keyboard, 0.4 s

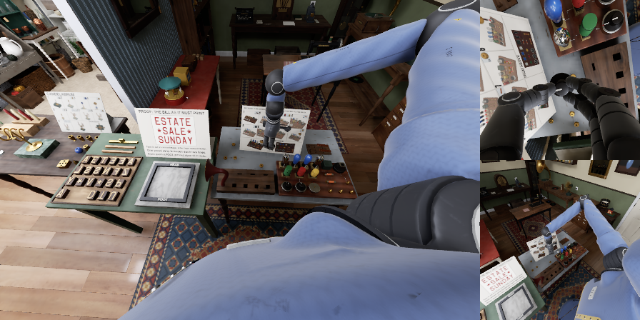R 171 674 596, 10 99 10, -42 13 -90, 14, tips 0 -18 175, 15 19 178, -15 17 177. Base. Head -20 54. Camera 890, 0 82 58, 100 0 0

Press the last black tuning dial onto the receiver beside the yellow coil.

> d97 f6 s63 x14 index 0 1 0
